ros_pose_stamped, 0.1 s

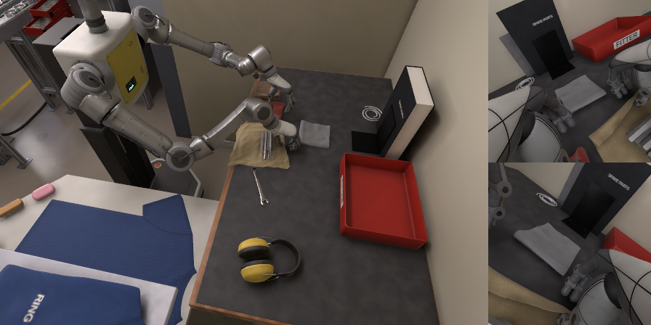R 778 -70 940, 5 6 -100, 99 9 5, 25, tips 15 29 134, 25 70 135, 6 70 135, -11 72 131. L 726 86 997, -2 -21 -98, -100 7 1, 50, tips 13 -18 134, 25 -83 135, 6 -83 135, -11 -85 131. Base. Camera 761 -887 1820, -12 61 -78, 98 19 -1
right_pose: {position: {x: 0.7782, y: -0.0701, z: 0.9403}, orientation: {x: -0.672, y: -0.740, z: -0.037, w: 0.001}}
right_gripper: {position: 0.0250}
right_thumb: {thumb_x: 0.0150, thumb_y: 0.0289, thumb_z: 0.1339}
right_index: {index_x: 0.0249, index_y: 0.0701, index_z: 0.1353}
right_middle: {middle_x: 0.0064, middle_y: 0.0701, middle_z: 0.1353}
right_ring: {ring_x: -0.0113, ring_y: 0.0716, ring_z: 0.1309}
left_pose: {position: {x: 0.7262, y: 0.0857, z: 0.9969}, orientation: {x: 0.679, y: -0.727, z: 0.070, w: 0.079}}
left_gripper: {position: 0.0495}
left_thumb: {thumb_x: 0.0132, thumb_y: -0.0175, thumb_z: 0.1340}
left_index: {index_x: 0.0249, index_y: -0.0833, index_z: 0.1353}
left_middle: {middle_x: 0.0062, middle_y: -0.0831, middle_z: 0.1351}
left_ring: {ring_x: -0.0112, ring_y: -0.0847, ring_z: 0.1312}
base: {forward: 0.0000, left: 0.0000, turn_left: 0.000}

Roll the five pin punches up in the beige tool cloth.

right_pose: {position: {x: 0.7763, y: -0.0701, z: 0.9402}, orientation: {x: -0.672, y: -0.740, z: -0.037, w: 0.001}}
right_gripper: {position: 0.0184}
right_thumb: {thumb_x: 0.0160, thumb_y: 0.0319, thumb_z: 0.1339}
right_index: {index_x: 0.0249, index_y: 0.0651, index_z: 0.1354}
right_middle: {middle_x: 0.0064, middle_y: 0.0651, middle_z: 0.1353}
right_ring: {ring_x: -0.0113, ring_y: 0.0676, ring_z: 0.1309}
left_pose: {position: {x: 0.7264, y: 0.0858, z: 0.9969}, orientation: {x: 0.679, y: -0.727, z: 0.070, w: 0.079}}
left_thumb: {thumb_x: 0.0133, thumb_y: -0.0174, thumb_z: 0.1340}
left_index: {index_x: 0.0250, index_y: -0.0828, index_z: 0.1354}
left_middle: {middle_x: 0.0062, middle_y: -0.0833, middle_z: 0.1351}
left_ring: {ring_x: -0.0112, ring_y: -0.0850, ring_z: 0.1312}
base: {forward: 0.0002, left: -0.0001, turn_left: 0.000}
